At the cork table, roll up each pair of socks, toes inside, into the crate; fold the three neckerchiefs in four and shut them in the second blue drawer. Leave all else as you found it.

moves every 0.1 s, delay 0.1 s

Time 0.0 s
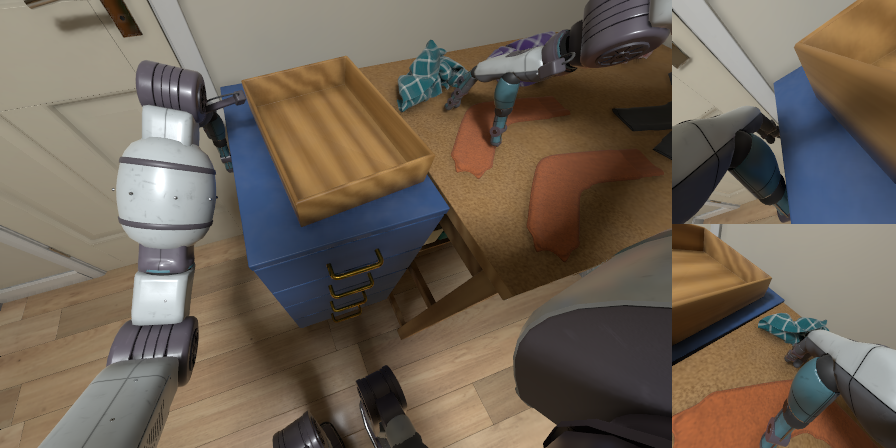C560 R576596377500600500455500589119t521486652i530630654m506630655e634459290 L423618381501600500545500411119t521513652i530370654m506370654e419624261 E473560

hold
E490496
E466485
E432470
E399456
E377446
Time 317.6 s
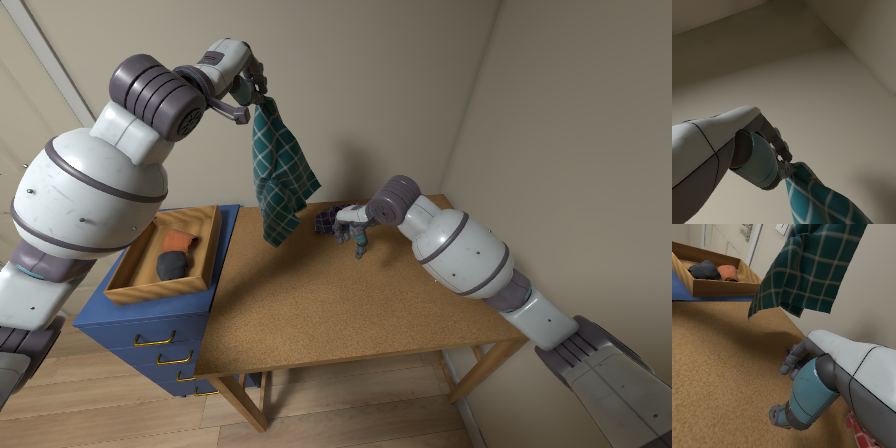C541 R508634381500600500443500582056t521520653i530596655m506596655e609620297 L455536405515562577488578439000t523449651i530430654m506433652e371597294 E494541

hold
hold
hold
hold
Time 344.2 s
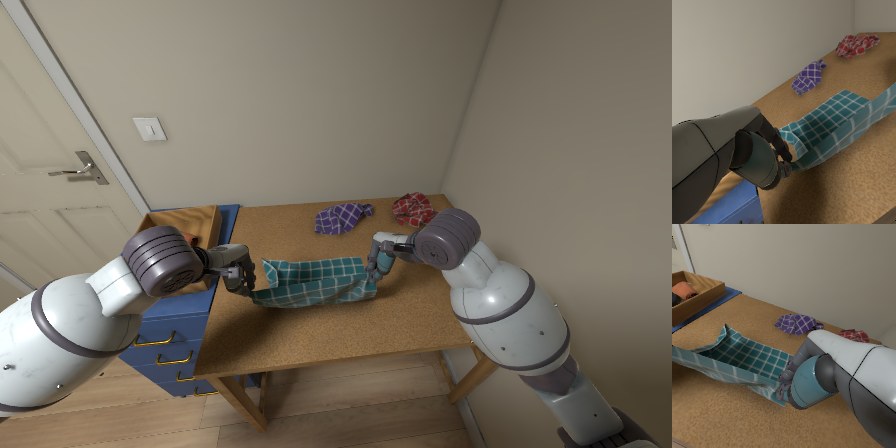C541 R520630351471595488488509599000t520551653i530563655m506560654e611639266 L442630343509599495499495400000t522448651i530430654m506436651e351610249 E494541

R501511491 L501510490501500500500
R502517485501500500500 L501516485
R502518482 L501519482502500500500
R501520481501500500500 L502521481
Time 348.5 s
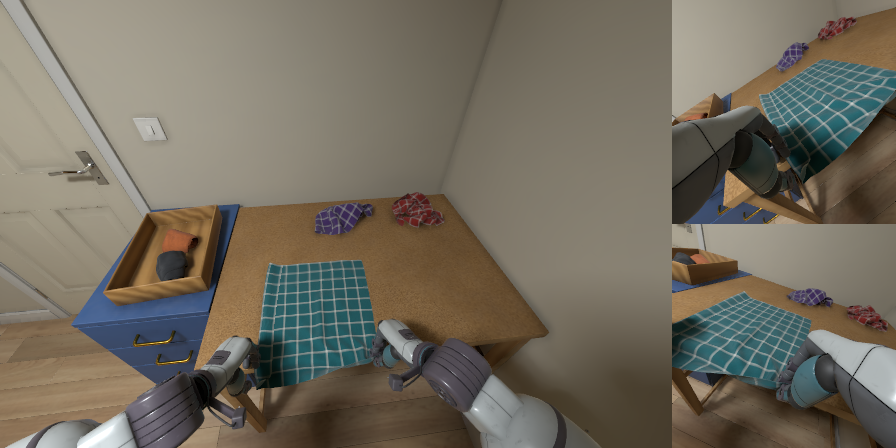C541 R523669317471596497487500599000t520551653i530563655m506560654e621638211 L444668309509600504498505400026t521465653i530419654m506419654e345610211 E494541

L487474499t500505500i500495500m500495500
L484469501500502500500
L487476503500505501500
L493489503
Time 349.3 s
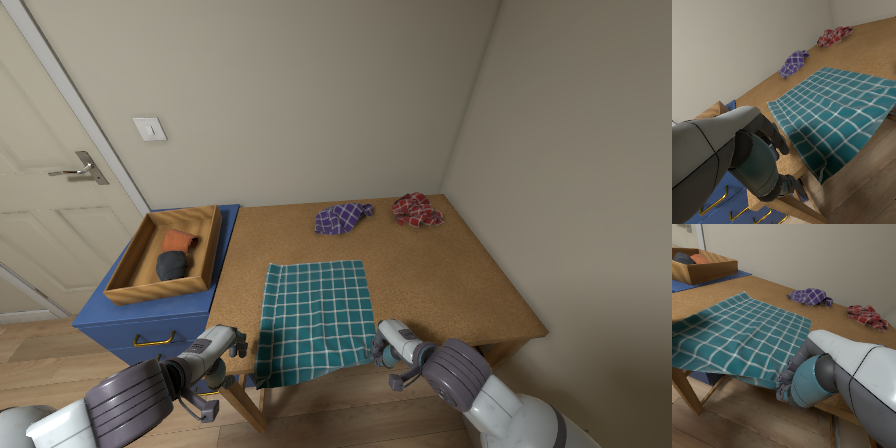C541 R523669317471596496487500599000t520551653i530563655m506560654e621638211 L438657310508600504493505400036t521470653i530414654m506414654e338597212 E494541

hold
L500499507500503501500
L500498515499507502500
L501497524499511502500
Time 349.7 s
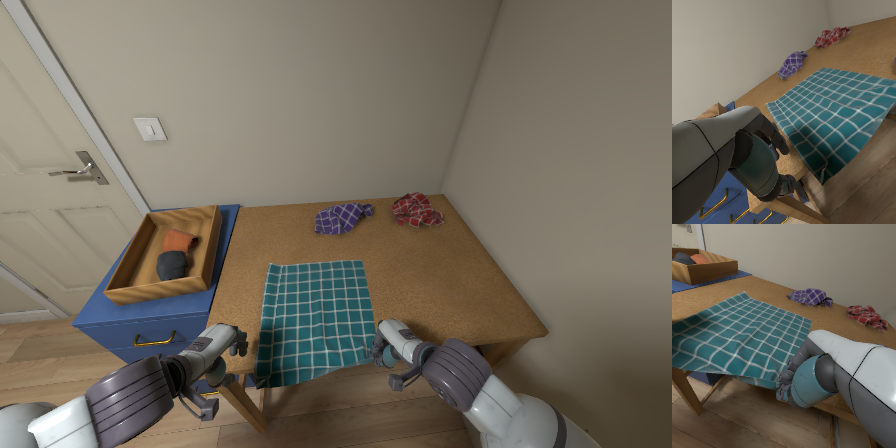C541 R523669317471596497487500599000t520551653i530563655m506560654e621638211 L438656311507600504490505401036t521470653i530414654m506414654e338597213 E494541

L501497528499514502500
L501497530499515503500
L502497528499515503500
L503497527499515503500e502500527
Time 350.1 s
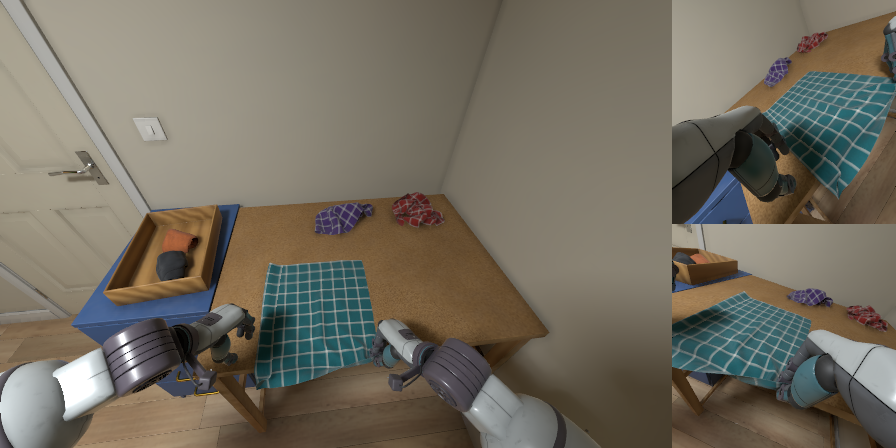C541 R523669317471596497487500599000t520551653i530563655m506560654e621638211 L439655322503600501471502404036t521470653i530414654m506414654e338598222 E494541

L503498525499515503500
L503499524500515502500
L504501522500516500500
L505501522500516500500
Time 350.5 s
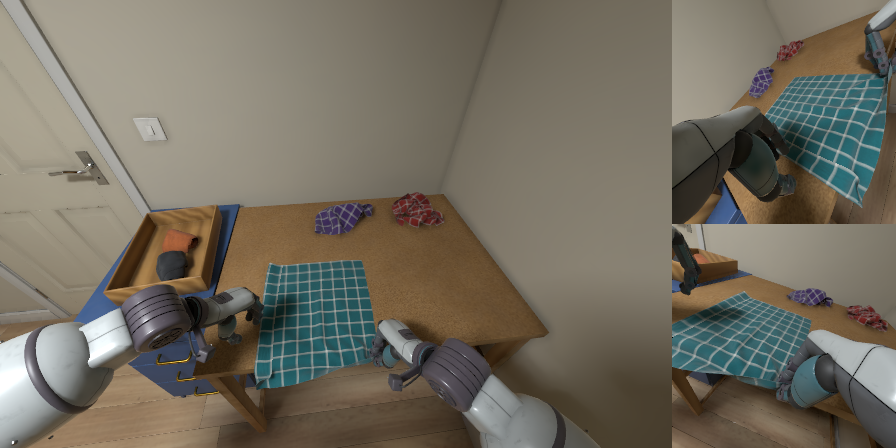C541 R523669317471596496487500599000t520551653i530563655m506560654e621639211 L440655332500600500451500413036t521470653i530414654m506414654e340598233 E494541

L506501522500515500500
L508502521500515500500
L509502521500515499500
L510503520500515499500
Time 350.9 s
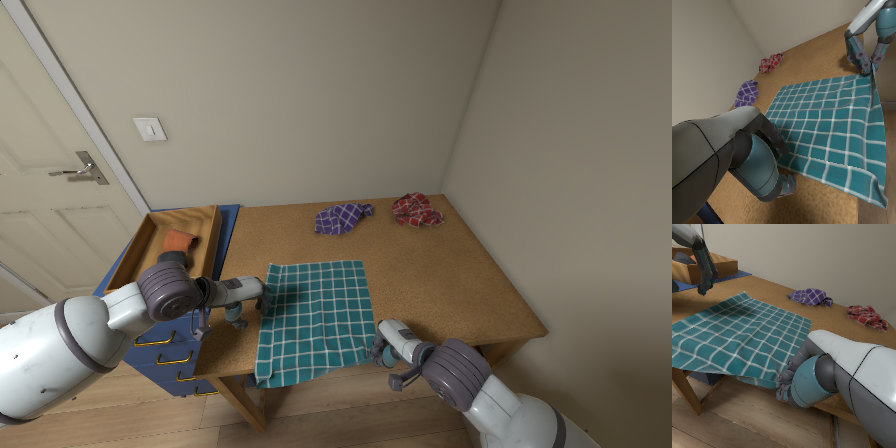C541 R523669317471596497487500599000t520551653i530563655m506560654e621639211 L443655341499600500432500426036t521470653i530414654m506414654e342599242 E494541

L509504519500515500500
L508505518500516500500
L508506517500516500500
L507506517500515500500
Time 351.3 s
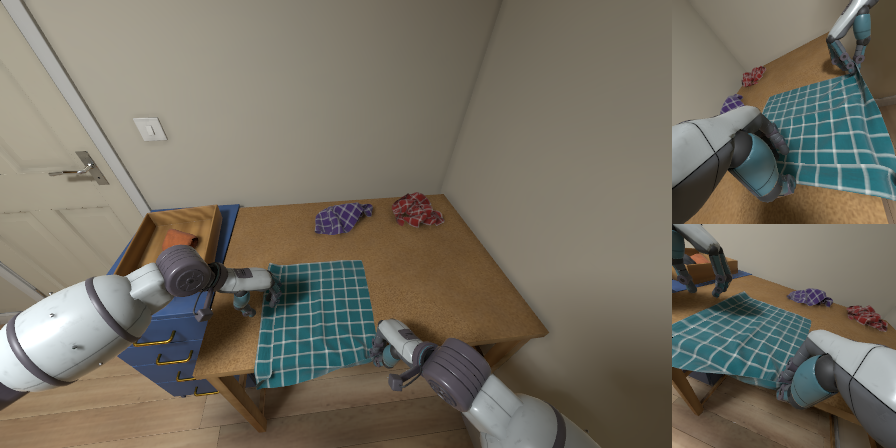C541 R523669317471596497487500599000t520551653i530563655m506560654e621639211 L447657349500600500418500443036t521470653i530414654m506414654e346602251 E494541

L506507516500515500500
L504508514500515500500
L502509513500514500500
L500517510500510500500
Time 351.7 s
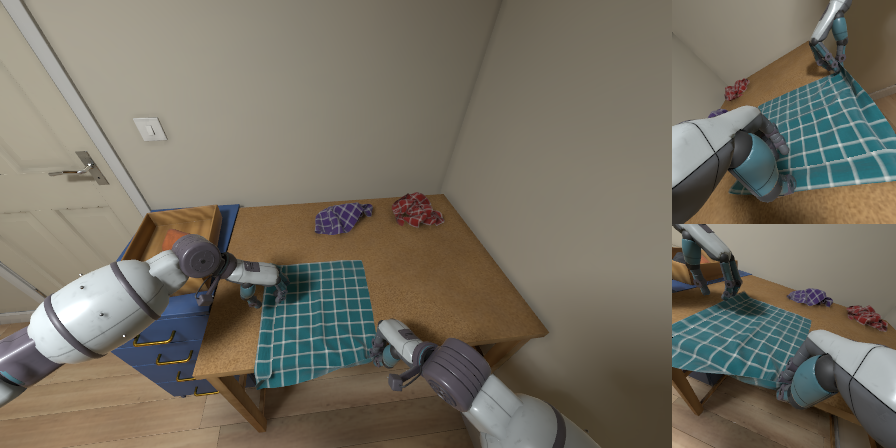C541 R523669317471596497487500599000t520551653i530563655m506560654e621639211 L449660355500600500407500462036t521470653i530414654m506414654e351604260 E494541

L498523509
L498525506
L498519505
L499511502
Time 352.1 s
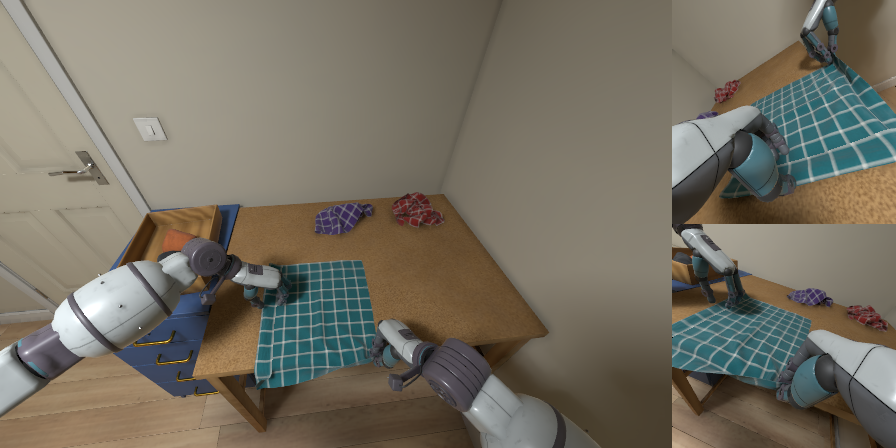C541 R523669317471596497487500599000t520551653i530563655m506560654e621639211 L449669358500600500405500468036t521470653i530414654m506414654e355607263 E494541

hold
hold
hold
L496501500
L491501499
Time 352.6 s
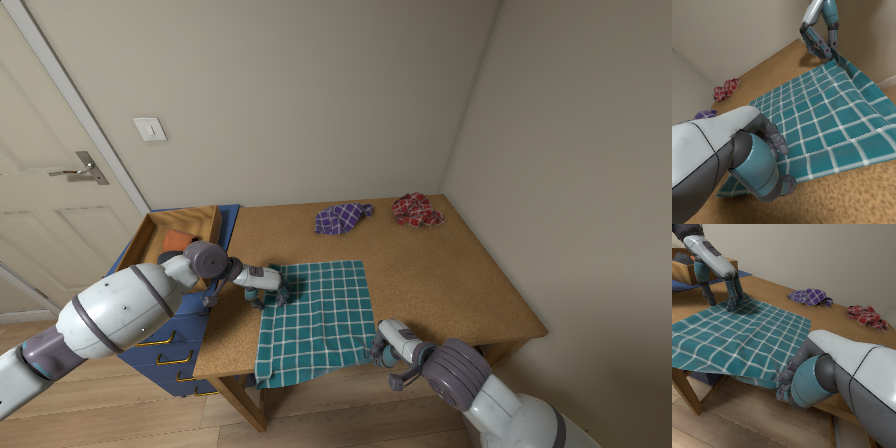C541 R523669317471596497487500599000t520551653i530563655m506560654e621638211 L449670358500600500405500468036t521470653i530414654m506414654e356608263 E494541

L486501499499500500500
L484501498
L482501498
L482501497
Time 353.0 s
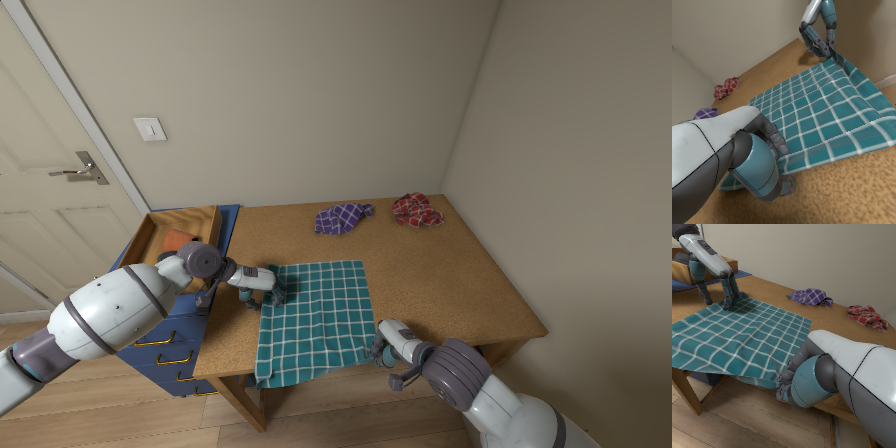C541 R523669317471596497487500599000t520551653i530563655m506560654e622638211 L444671358500600500405500468036t521470653i530414654m506414654e354607261 E494541

L482500498
L482500498e491491494
L481500499
L482500498
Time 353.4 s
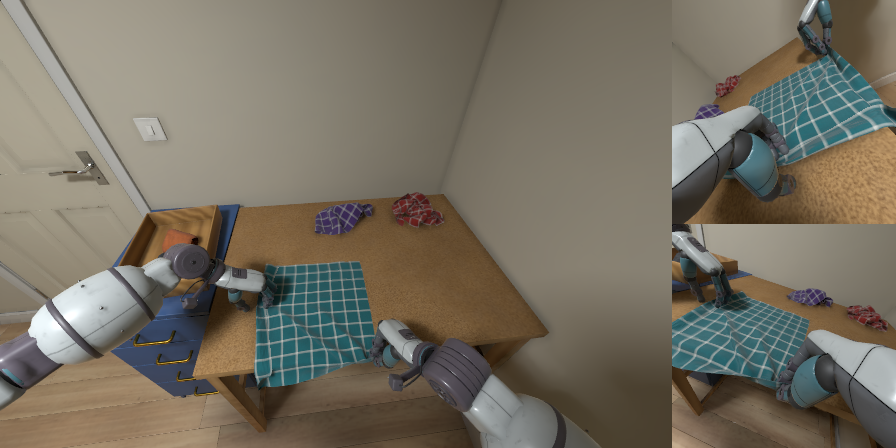C541 R523669317471596496487500599000t520551653i530563655m506560654e621638211 L437671357500600500405500468037t521470653i530413654m506413654e351604258 E494541

L483500498
L482500498
L482500498
L483500498
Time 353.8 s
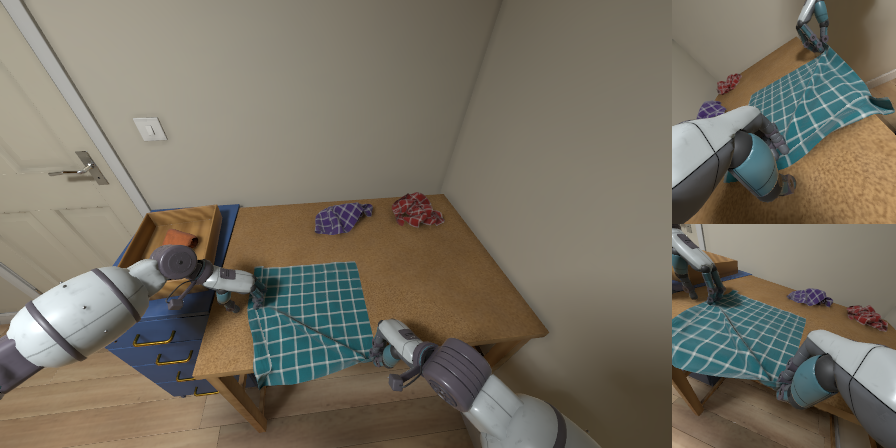C541 R523669317471596497487500599000t520551653i530563655m506560654e621638211 L429671356500600500405500468037t521470653i530413654m506413654e348602255 E494541

L485500498
L489501499
Lm500500501
L499501500
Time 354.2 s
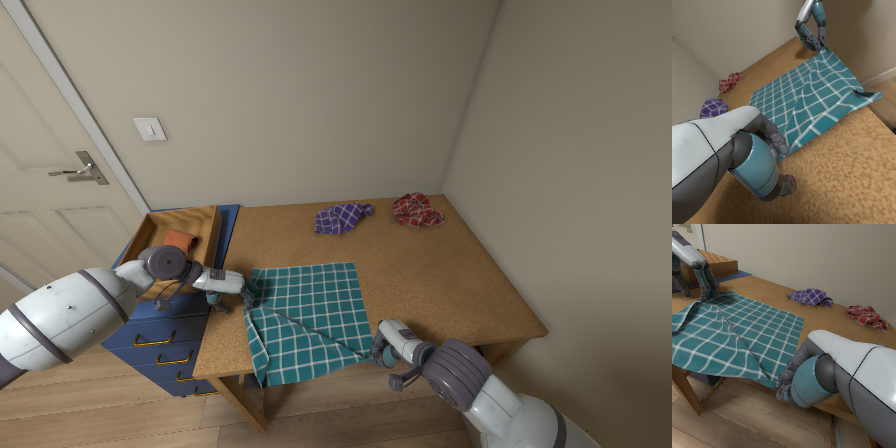C541 R523669317471596497487500599000t520551653i530563655m506560654e621638211 L423671356500600500405500468037t521470653i530413654m506413654e346600253 E494541

hold
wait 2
Lm500499500
hold
L500497499
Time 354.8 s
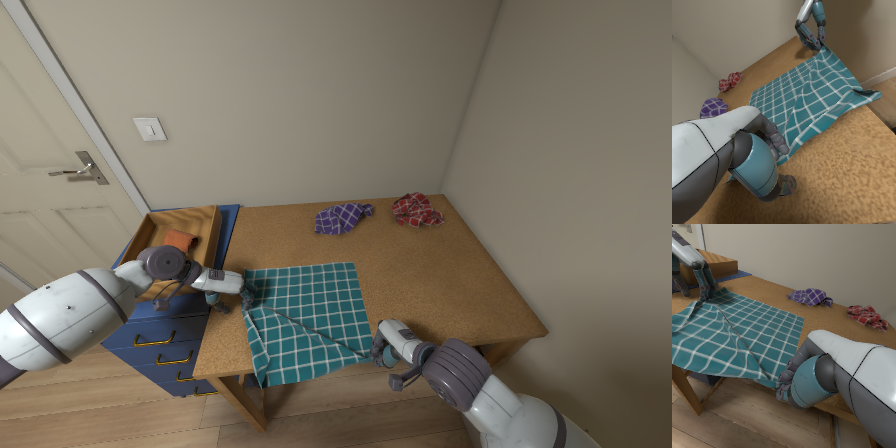C541 R523669317471596497487500599000t520551653i530563655m506560654e622638211 L423671356500600500405500468037t521471653i530413654m506414655e346600252 E494541

L500489497
L500482495
L501481492
L503485488500501501500
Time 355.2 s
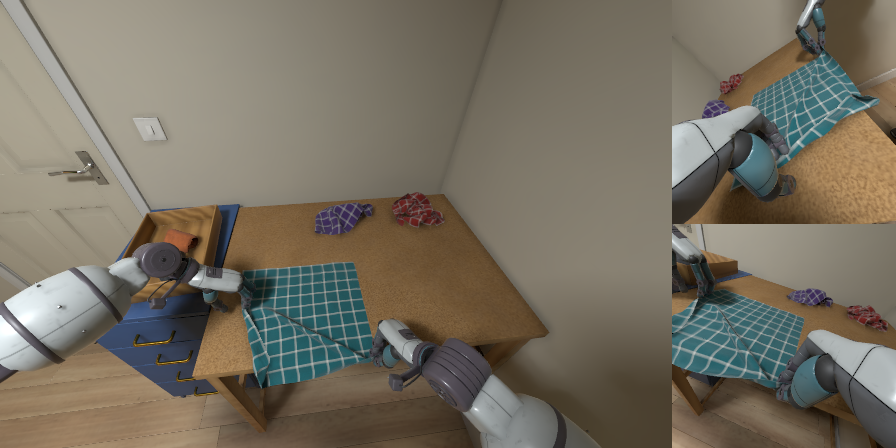C541 R523669317471596497487500599000t520551653i530563655m506560654e621638211 L423666354500600500405500468037t521471653i530413654m506413655e344598252 E494541

L506490485
L510494483500500500500
L513496481
L517497480
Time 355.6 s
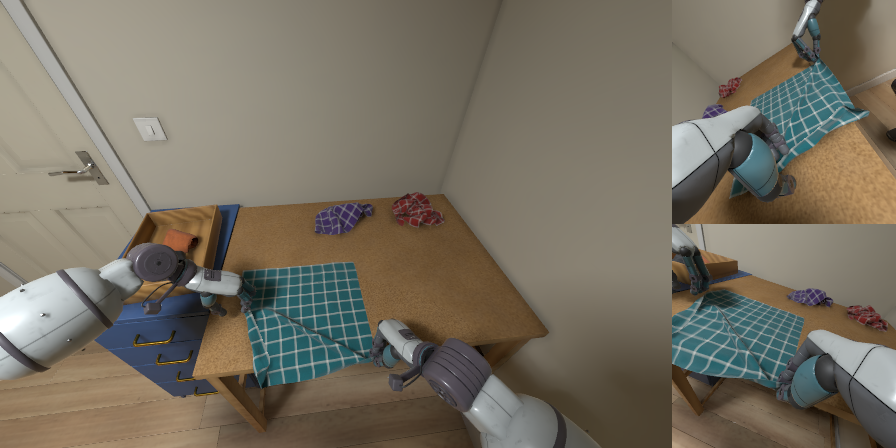C541 R523669317471596496487500599000t520551653i530563655m506560654e621638211 L426662348499600500405499468037t521471653i530413654m506413655e342595248 E494541

L521497478
L525498475
L528499472
L528499473e499500495
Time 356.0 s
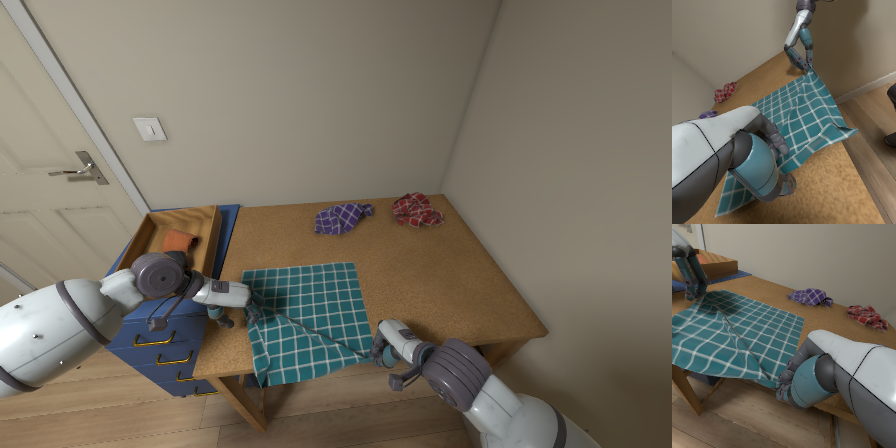C541 R523669317471596496487500599000t520551653i530563655m506560654e621638211 L435661338499600500405499468037t521471653i530413654m506413655e341595245 E494541

L523500478e499500497
L516500485
hold
hold
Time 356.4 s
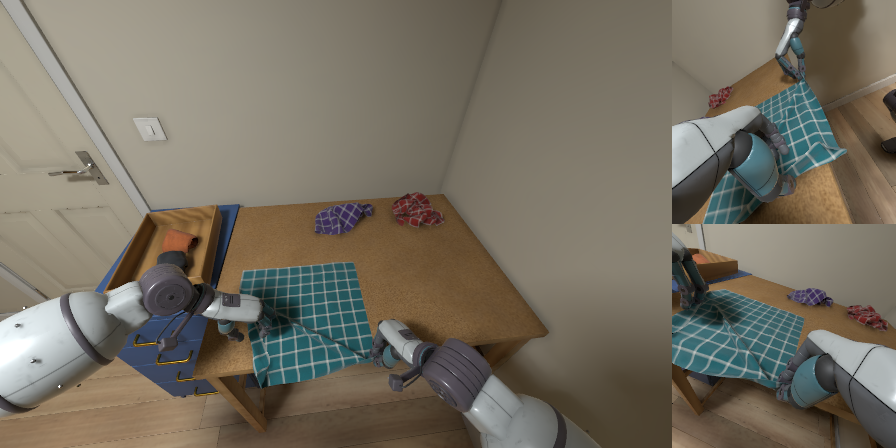C541 R523669317471596496487500599000t520551653i530563655m506560654e621638211 L443661330499600500405499468037t521471653i530413654m506413655e340595243 E494541

L500500500
hold
hold
L504500495t501502500i500498500m500498500
L508501490
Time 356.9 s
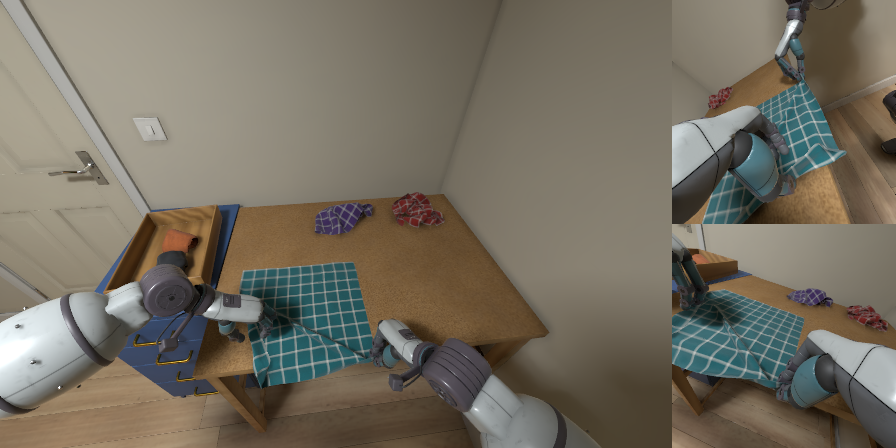C541 R523669317471596497487500599000t520551653i530563655m506560654e621638211 L443661330499600500405499468037t521471653i530413654m506413655e340595243 E494541

L511503486t500505500i500495500m500495500
L512504484500500499500t500502500i500499500m500499500
L511506485t500504500i500496500m500496500
L508508487t500501500i500499500m500499500
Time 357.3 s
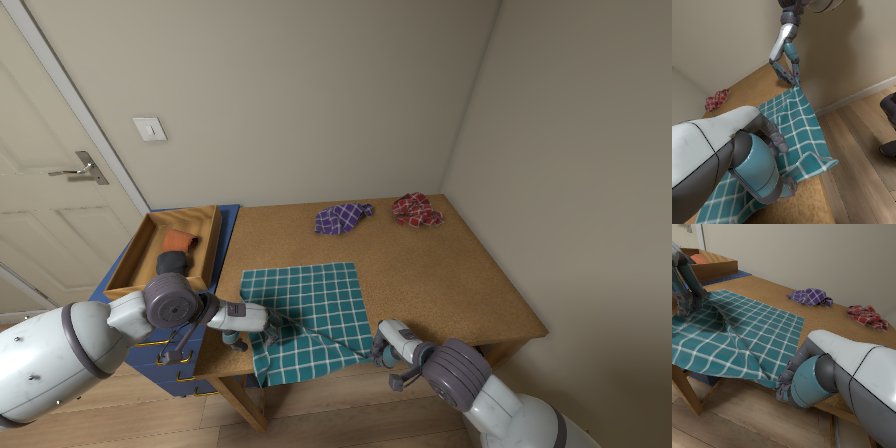C541 R523669317471596496487500599000t520551653i530563655m506560654e621638211 L448662324500600500405500468044t521474653i530410654m506409655e340596242 E494541

L504512491t500505500i500495500m500496500
L502515494t500505500i500496500m500496500
L499516495i500496500
L496514495
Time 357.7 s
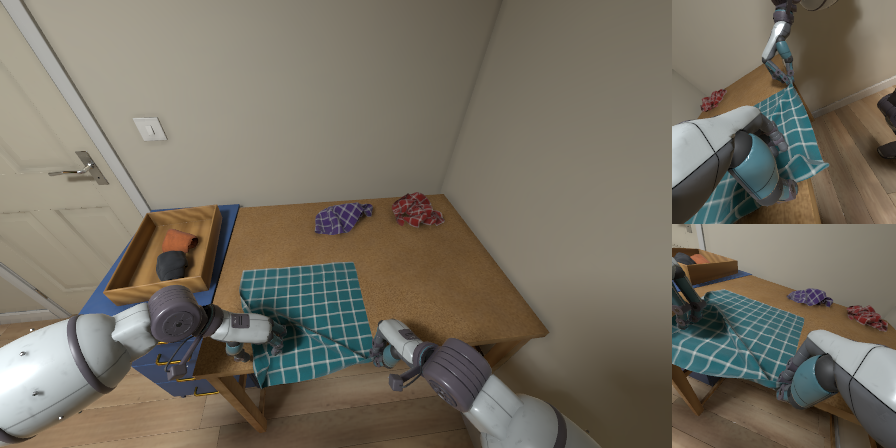C541 R523669317471596496487500599000t520551653i530563655m506560654e621638211 L449667321500600500405500468053t521479653i530405654m506405655e341598240 E494541

L489509495
L484504495
L481501495
L481500495
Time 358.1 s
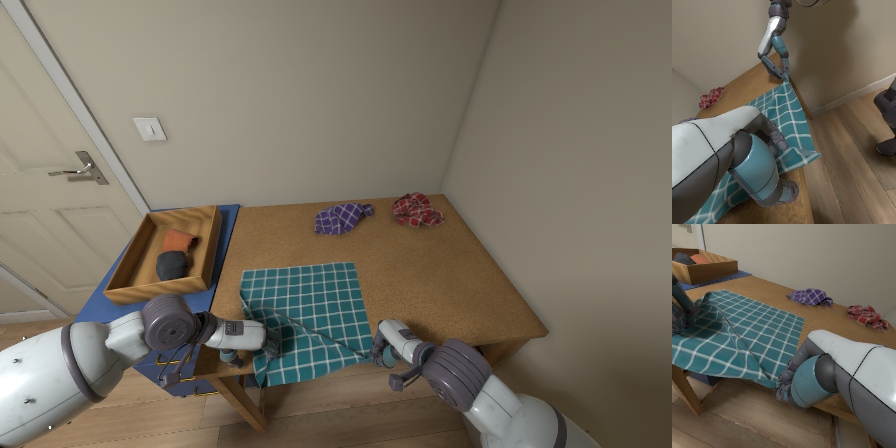C541 R523669317471596497487500599000t520551653i530563655m506560654e621638211 L445670319500600500405500468056t521480653i530404654m506404655e339596237 E494541

L481500496
L481499496
L481500495
L481500495
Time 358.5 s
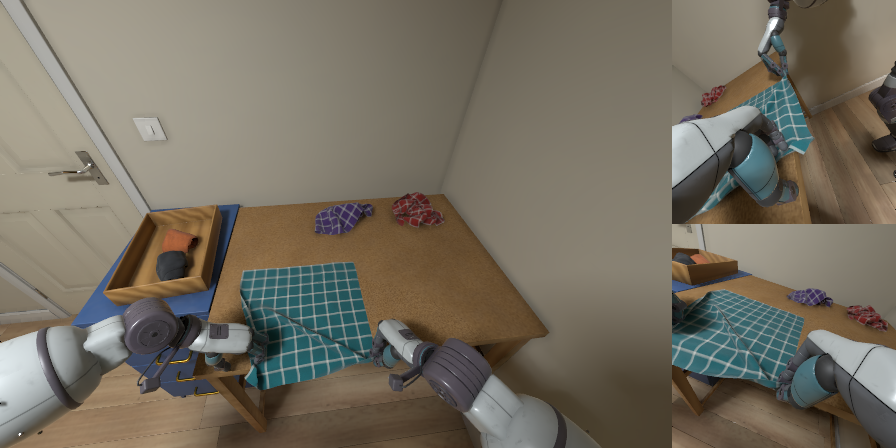C541 R523669317471596496487500599000t520551653i530563655m506560654e622638211 L437670317500600500405500468056t521480653i530404654m506404655e336590232 E494541

L482500495
L482500495
L481500495
L482500496
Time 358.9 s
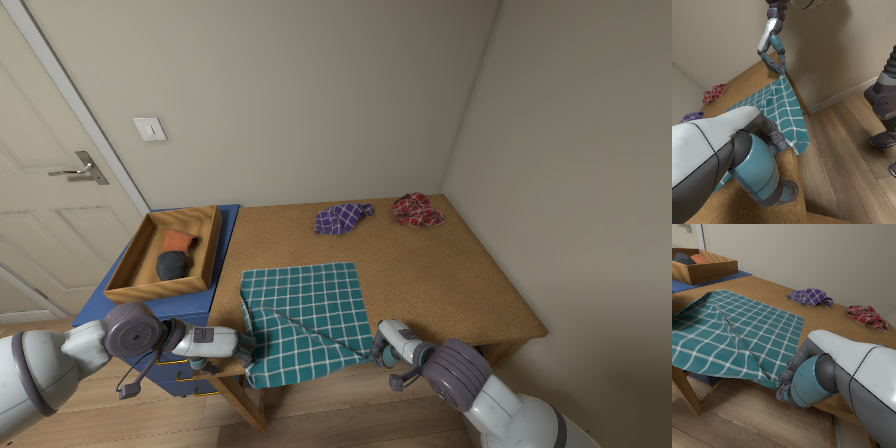C541 R523669317471596497487500599000t520551653i530563655m506560654e622638211 L429670315500600500405500468056t521480653i530404654m506404655e333585228 E494541

L485500496
L490500497
L494500499
L498500500
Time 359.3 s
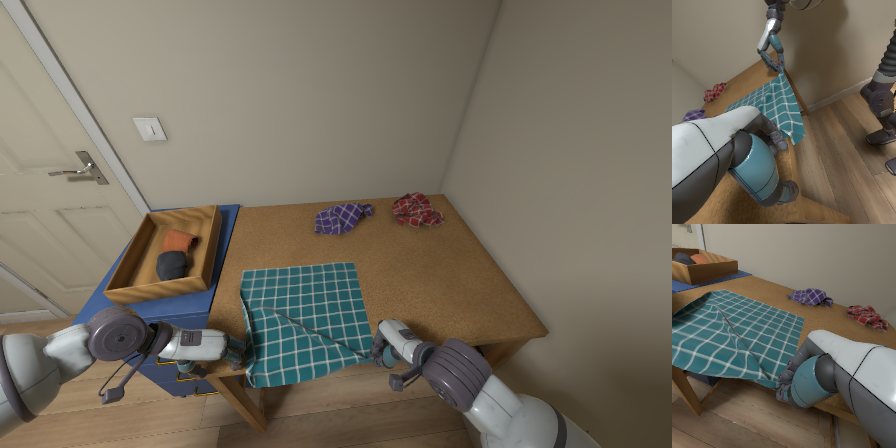C541 R523669317471596497487500599000t520551653i530563655m506560654e622638211 L424670314500600500405500468056t521480653i530404654m506404655e331580225 E494541

hold
hold
Rt504525490i499483493m500495497
Rt503513495i500493497m500501499
Rt502500499i500499498m500508501
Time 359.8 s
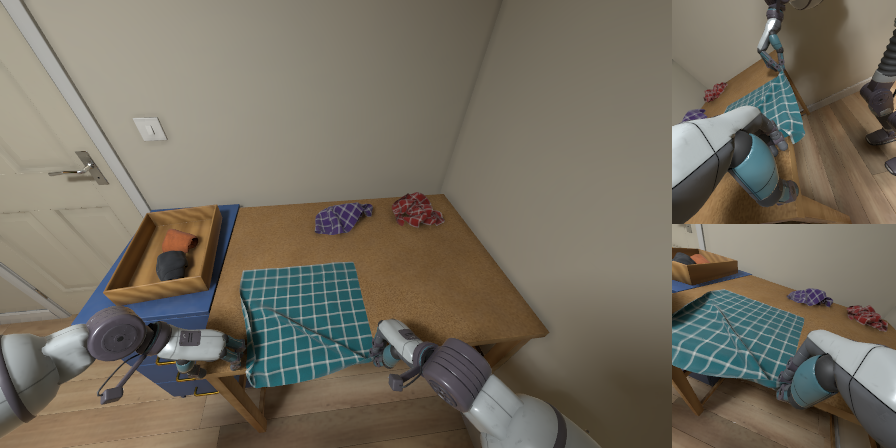C541 R523669317471596497487500599000t520551653i530563655m506561654e621638211 L424670314500600500405500468056t521480653i530404654m506404655e331580225 E494541

Rt501494500i500509501m500509501
Rt501493500i499509500m500508500
Rt502494500i499506499m500504500
Rt501498500i499501499m500501500
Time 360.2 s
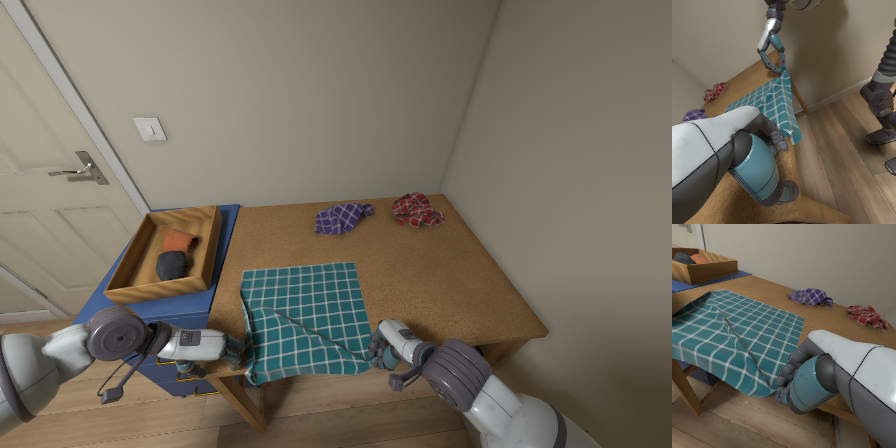C541 R523669317471596496487500599005t521546653i530572655m506570654e621638211 L424670314500600500405500468056t521480653i530404654m506404655e331580225 E494541

Ri500498499
Rt500498500i500502500m500503500 L500499500t500499500i500501500m500501500
L500498500
Rt500496500i500504500m500504500 L500497500
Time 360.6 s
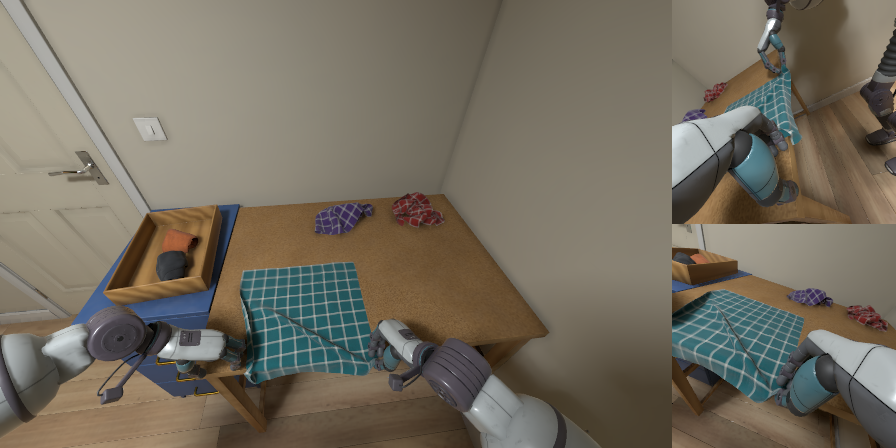C541 R523669317471596496487500599008t522544653i530572654m506572654e621638211 L424670314500600500405500468055t521480653i530404654m506404655e331580225 E494541

Rt500495500i500505500m500505500 L500496500
L500495500t500499500m500501500
Rt500494500i500506500m500506500 L500493500500499500500t500495500i500502500m500502500
R502495501498500500500t500497500i500503500m500503500 L499489503500496500500t500499500i500501500
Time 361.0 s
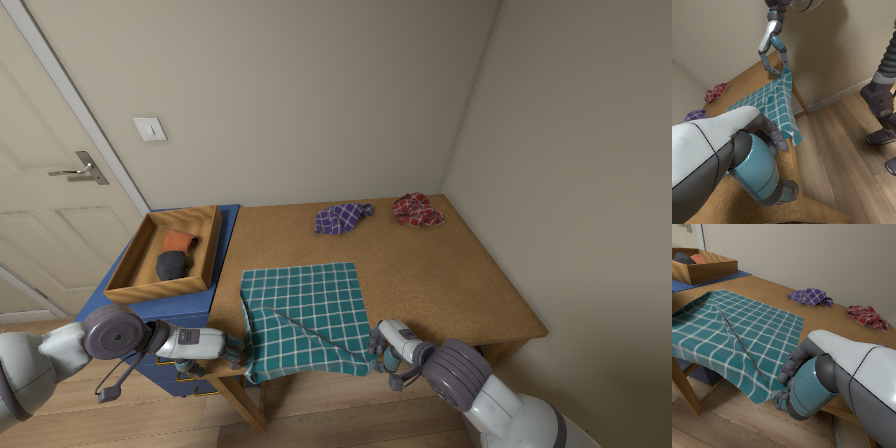C541 R523669317471596496487500599018t521539653i530577654m506577654e621638211 L424668314500600500405500468054t521479653i530405654m506405655e331579225 E494541

R504486504496500500500t500495500i500504500m500504500 L498482509500490500500t500499500
R506478507495500500500 L497477515500486500500t500494499i500504499m500503499
R507475509494500499500t500496500i500503500m500503500 L496476521500484500500t500499500i500501500m500502500
R505479512495499498500 L496481524500484500500t500497500i500504500m500504500
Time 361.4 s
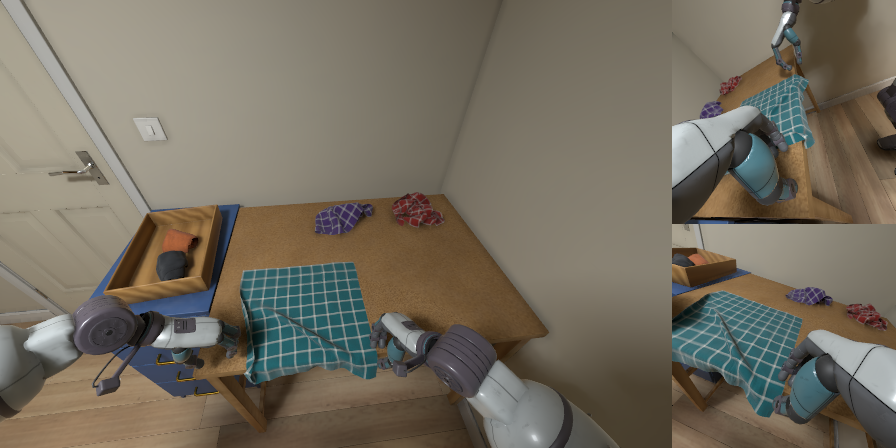C541 R524663319471595492488505599027t521534653i530582654m506582654e623638216 L423661318500600500411500455046t521475653i530408654m506408654e330575224 E494541

R501486515498499497500 L498488525501484500500t500501500i500499500m500500501
R497492519501498496500 L499494526501485500500t501493499i500504500m500502499
R494493523502498495500 L499495528501485500500t500500501i500500501m500502500
R493493530503498494500 L499496529501485500500t500497501i500503501m500504500e506513513
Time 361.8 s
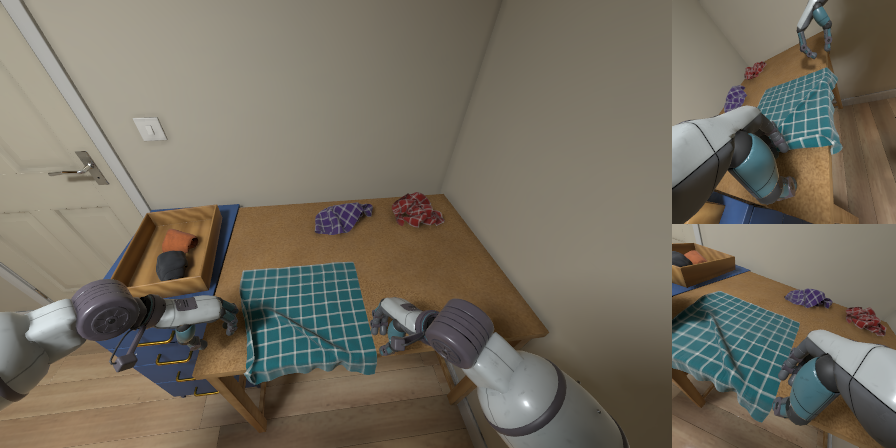C541 R525657325475596489486508599030t521532653i530583654m506583654e623639228 L422656328500600500423500436042t522472653i530410654m506410654e330577227 E494541

R491494536503498495500 L500497531501485500500t500501500i500501500m500500501e507515514
R490495542504498495500t500501500 L501497533501485500500t500492499i500506499m500503500e509518516
R490496545504498495500t501504500i500498500m500499500 L502498534501485500500t500498500i500504500
R489496547503498495500t500500501i500501500m501500500 L501498534501485500500t500496499i500503499
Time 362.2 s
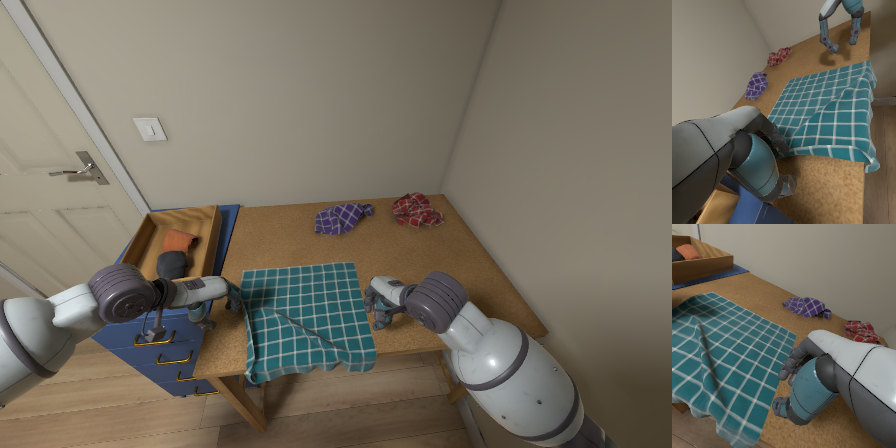C541 R522655341483598493484504599030t521533653i530583654m506583654e616642244 L422655341501600500439500421036t522469653i530413654m506413655e333584232 E494541

R489496548503498495500t500503500i500498500m500499500 L501498535501485500500t500501500i500500501
R488497549504498495500t500499500i500500501 L502498536501485501500i500501500
R489498549504498495500i500499500 L502499536501486501500t500497500i500503500m500502500
R489498548504498495500t500499500 L502499536501486501500t500501501i500502500
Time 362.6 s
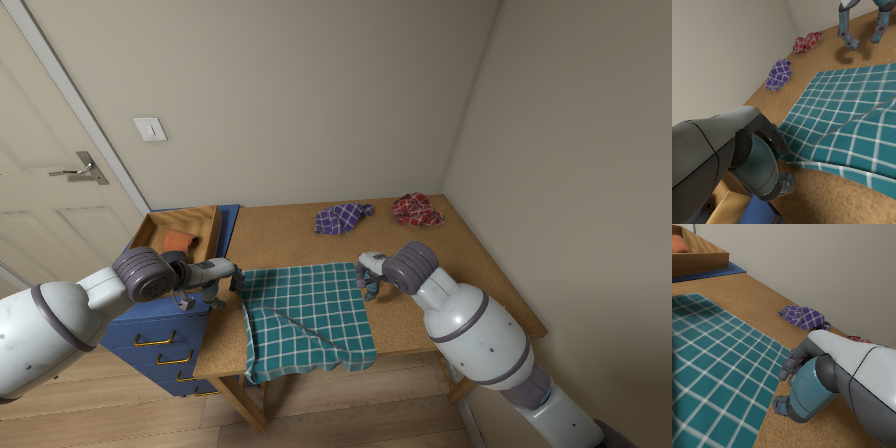C541 R517654360491600496481502598027t521535653i530582655m506582654e608642262 L423654356501600500457501410033t522468653i530415655m506414655e339593240 E494541

R489497546504498495500 L501499535501485500500t499500500i500501500m500501500
R489499542504498496500 L501500534501485500500t500495499i500504499m500502499
R490501538503499496500 L500501534502487501500t500499500i500502500m500501500
R490506536 L500505533501488501500t500498500i500502500m500501500
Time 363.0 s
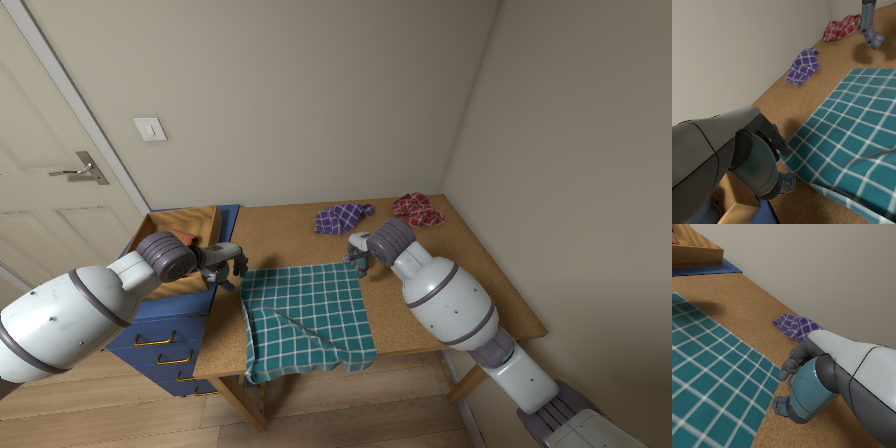C541 R513654379498600500478499598028t521534653i530582654m506582654e599640277 L423654370501600501476501403028t522465653i530418654m506417654e346602250 E494541

R491512534502500499500 L500513533501490501500t500495499i500503499m500502499
R491521532 L499521533501491501500t500501500i500499500m500501500e520517521
R492527531 L499528532501491501500e521517520
R492527527 L499527528501492500500t500503501
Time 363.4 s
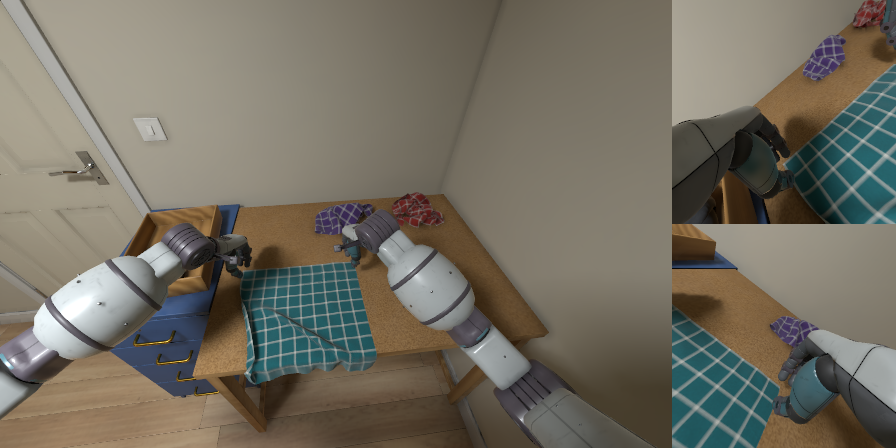C541 R510659393500600501478499598028t521534653i530582654m506582654e591639285 L423659383500600501490501400024t522463652i530420654m506418654e355610259 E494541

R494521520 L499521522501494500500
R496514511 L499513514
R498507504
L500501500
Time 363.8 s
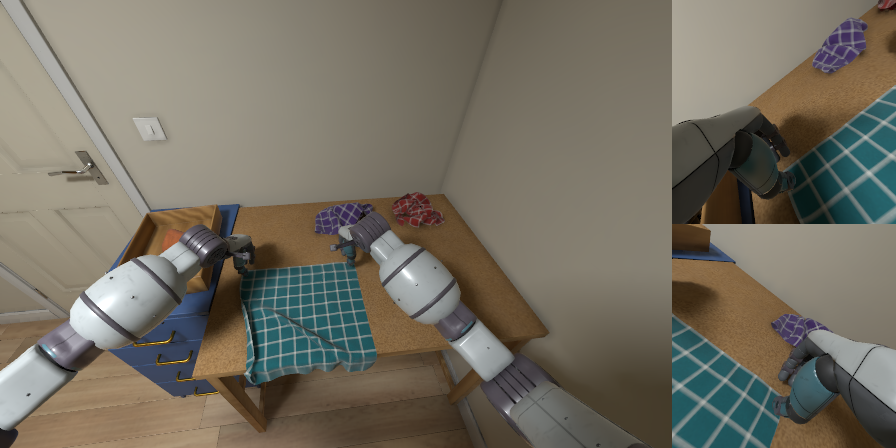C541 R507667400500600502478498597028t521534653i530582654m506582654e586639288 L423667391501600501498502400027t521466653i530418654m506418654e362615264 E494541

hold
hold
hold
R501502500 L500502500500499500500
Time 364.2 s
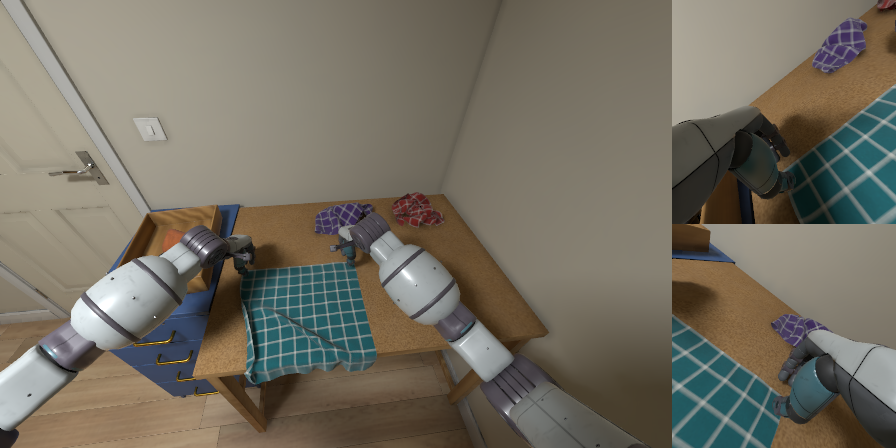C541 R507667400499600502478498598028t521534653i530582654m506582654e586640288 L423667391500600502497502400027t521466653i530418654m506418654e362615265 E494541

R501504499 L500503500
R501506499 L501505499
R500506499 L501505499
R500506499 L501506498
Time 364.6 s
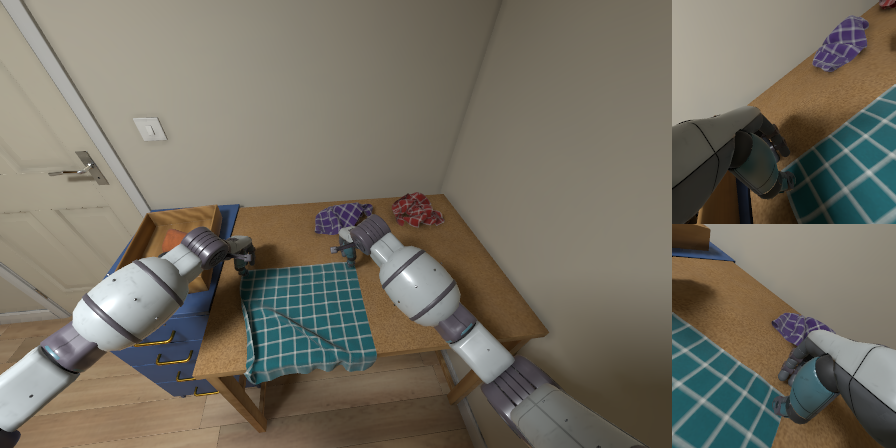C541 R508669400499600502478498598028t521534653i530582654m506582654e586640287 L423668391500600502498502400027t521466653i530418654m506418654e362615264 E494541

R500506498 L501505499
R500505499 L501504499
R500504500 L500503499
hold
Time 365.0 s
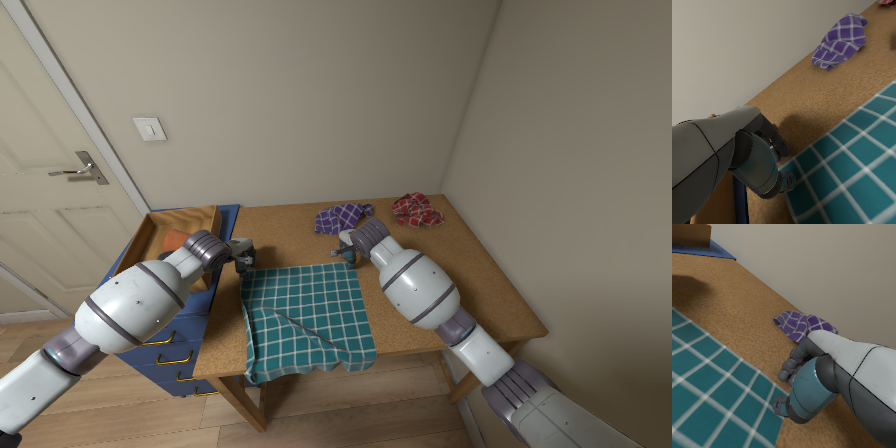C541 R508671400499600502478498598028t521534653i530582654m506582654e586641286 L423670391500600502498502400027t521466653i530418654m506418654e363616264 E494541

L500501500
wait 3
R500501500 L500501500
R500502500 L500502500
R500504500 L500503500
L500504500
